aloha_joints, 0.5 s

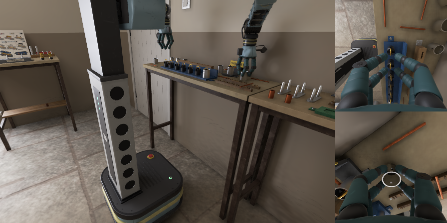R joints 91 41 -117 82 -85 64 -21, 525 -246 856, 0 0 -100, -50 -87 0, 15, tips 19 -15 131, 19 17 131, -19 18 131, -19 -16 131. L joints 91 74 -99 125 -94 83 50, 387 275 960, 0 0 -100, 100 -1 0, 13, tips 19 15 131, 19 -15 131, -19 -15 131, -19 16 131. Torso joints 731. Base. Camera -314 -755 1063, 51 74 -43, 82 -57 -1
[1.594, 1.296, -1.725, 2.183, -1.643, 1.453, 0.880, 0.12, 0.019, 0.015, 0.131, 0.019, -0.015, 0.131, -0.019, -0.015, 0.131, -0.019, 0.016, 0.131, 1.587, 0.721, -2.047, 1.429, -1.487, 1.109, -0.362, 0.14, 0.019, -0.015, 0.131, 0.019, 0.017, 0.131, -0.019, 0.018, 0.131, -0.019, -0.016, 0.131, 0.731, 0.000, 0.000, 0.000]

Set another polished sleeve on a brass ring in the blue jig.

[1.594, 1.297, -1.725, 2.183, -1.643, 1.453, 0.880, 0.12, 0.019, 0.015, 0.131, 0.019, -0.015, 0.132, -0.019, -0.015, 0.131, -0.019, 0.016, 0.131, 1.726, 0.728, -2.005, 1.762, -1.512, 1.218, -0.263, 0.00, 0.019, -0.008, 0.128, 0.019, 0.005, 0.126, -0.019, 0.006, 0.126, -0.019, -0.004, 0.126, 0.732, 0.000, 0.000, 0.000]
